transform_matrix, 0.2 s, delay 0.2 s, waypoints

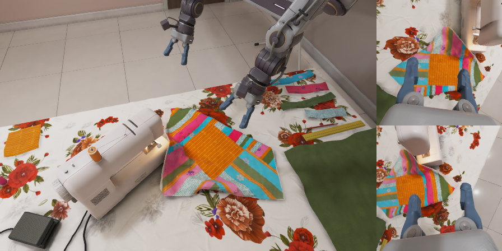R 398 -84 329, 53 14 -84, 24 -97 0, 72. L 413 250 329, 54 0 -84, 0 -100 0, 72. Base. Camera 764 523 841, -34 -50 -80, -82 58 -1
right matrix: 0.816 0.243 0.525 0.398 0.202 -0.970 0.135 -0.084 0.542 -0.004 -0.840 0.329; gripper: 0.072
left matrix: 0.840 0.000 0.543 0.413 -0.001 -1.000 0.001 0.250 0.543 -0.001 -0.840 0.329; gripper: 0.072
base: 0.000 0.000 0.000

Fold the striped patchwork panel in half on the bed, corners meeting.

right matrix: 0.816 0.242 0.525 0.398 0.202 -0.970 0.133 -0.085 0.542 -0.003 -0.841 0.329
left matrix: 0.840 -0.001 0.543 0.412 -0.001 -1.000 0.000 0.249 0.543 0.000 -0.840 0.328
base: -0.021 0.067 -0.204
